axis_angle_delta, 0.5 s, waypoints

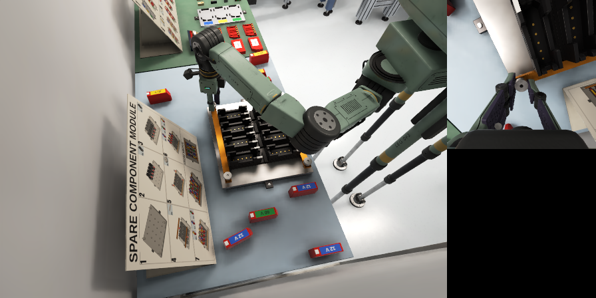R 750 -112 926, 0 0 -100, 37 93 0, 23. Base. Camera 805 451 1596, -8 -48 -87, -98 19 -2

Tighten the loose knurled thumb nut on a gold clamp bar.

position: 0.0 0.1 -0.1; rotation: 0.01 0.00 -1.00 68.1; gripper: 1.9
base: 0.0 0.0 0.0
